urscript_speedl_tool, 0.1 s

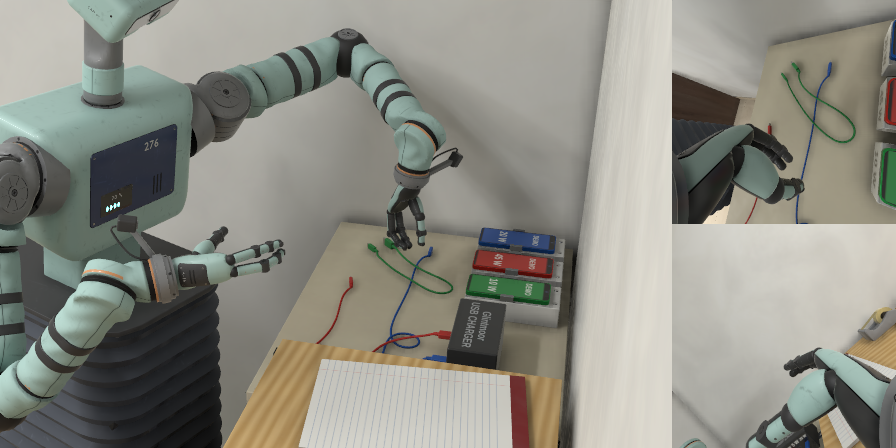R -108 623 1256, 58 -10 81, 80 -6 -59, 81, tips 13 -10 103, 18 89 104, 3 90 105. L 158 828 1675, 29 87 -41, 64 -49 -59, 22, tips 13 -22 105, 18 -57 105, 4 -56 105. Base. Camera 955, 1 43 90, 100 -2 0

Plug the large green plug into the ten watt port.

speedl(in_tool([0.000, 0.000, 0.000, 0.00, 0.00, 0.00]), a=5) # right
rq_move(0) # right
set_thumb([0.000, 0.000, 0.000]) # right
set_index([0.000, 0.000, 0.000]) # right
set_middle([0.000, 0.000, 0.000]) # right
speedl(in_tool([0.078, -0.072, -0.039, 0.25, 0.30, -0.58]), a=5) # left
rq_move(186) # left
set_thumb([0.000, 0.000, 0.000]) # left
set_index([0.000, 0.000, 0.000]) # left
set_middle([0.000, 0.000, 0.000]) # left
set_base([0.000, 0.000, 0.00])
